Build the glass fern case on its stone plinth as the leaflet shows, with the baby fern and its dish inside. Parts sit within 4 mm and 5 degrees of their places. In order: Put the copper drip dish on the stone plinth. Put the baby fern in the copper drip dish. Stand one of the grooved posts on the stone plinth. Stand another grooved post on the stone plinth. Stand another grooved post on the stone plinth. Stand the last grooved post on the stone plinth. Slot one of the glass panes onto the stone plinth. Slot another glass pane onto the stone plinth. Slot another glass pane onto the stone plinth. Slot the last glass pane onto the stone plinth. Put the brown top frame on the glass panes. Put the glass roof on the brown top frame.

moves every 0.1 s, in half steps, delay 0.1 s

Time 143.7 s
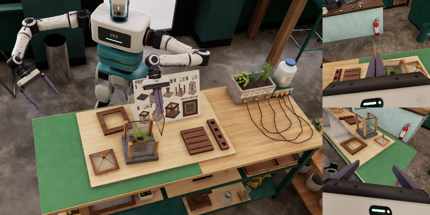C549 R382852556566562458446500416128e340806659 L532815516520563425403500475002e587785594

L486532500
L500532500
L500516500
L500504500
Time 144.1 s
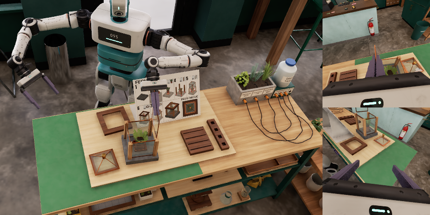C549 R382852556566562458446500416128e340806659 L530820515517563424402500478002e587787594

hold
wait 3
L502500500
L502502500
L502504502
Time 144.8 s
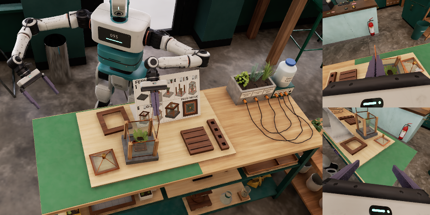C549 R382852556566562458446500416128e340806659 L530820515517563424402500478002e588787594

L500506502
L500506500
L500506500
L500508500
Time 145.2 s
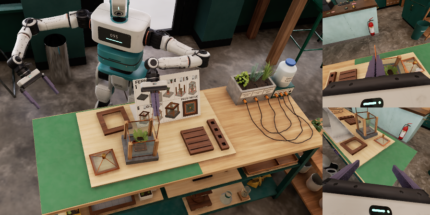C549 R382852556566562458446500416128e340806659 L530822515517563424402500478002e588788594

L500510500
L500508500
L500504500
hold
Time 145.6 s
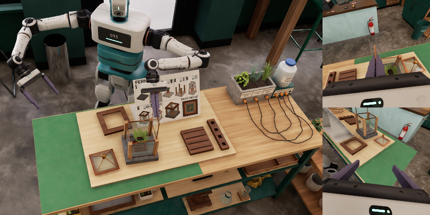C549 R382852556566562458446500416128e340806659 L530823515517563424402500478002e588788594

hold
L500522500
L500548500e500506500
L502562502
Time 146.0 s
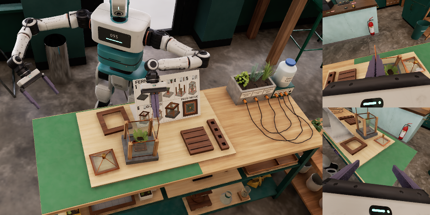C549 R382852556566562458446500416128e340806659 L530827515517563424402500478002e588789594

L500564502
L500568502500500500500
L500568500
L498566500
